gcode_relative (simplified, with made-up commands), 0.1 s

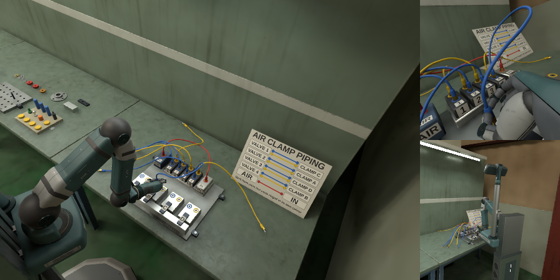R 517 87 87, 57 61 -56, 76 -64 9, 2, tips 17 34 107, 20 57 108, 7 46 62. Base. Camera 164 -644 1156, 48 53 -70, 79 -60 9

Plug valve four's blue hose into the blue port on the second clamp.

G91 G1 X0.6 Y-1.0 Z-2.7 A0.0 B0.0 C0.0 S0.3
